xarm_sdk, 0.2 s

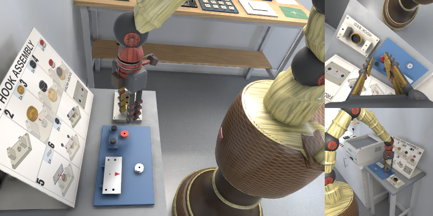R 560 118 92, 0 0 -100, -76 65 0, 37. Camera 478 633 658, -3 -70 -71, -99 -10 13
arm.set_servo_cartesian([560.3, 117.5, 91.6, -180.0, -0.2, -130.8])
arm.set_gripper_position(235)

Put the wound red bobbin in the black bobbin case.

arm.set_servo_cartesian([557.5, 140.7, 75.8, -180.1, 0.2, -143.3])
